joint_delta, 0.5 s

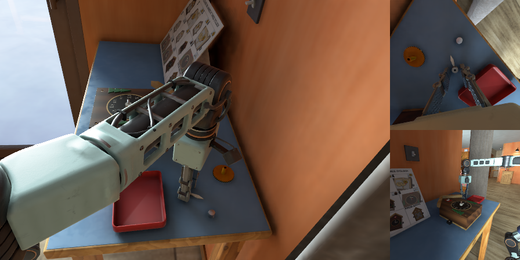R joints 45 90 86 86 -90 86 -99, 595 -34 25, 0 0 -100, -65 -76 0, 30. Torso joints 360. Camera 426 -377 540, 32 68 -66, 94 -32 13

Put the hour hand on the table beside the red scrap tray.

R498430565498564569609500 T498
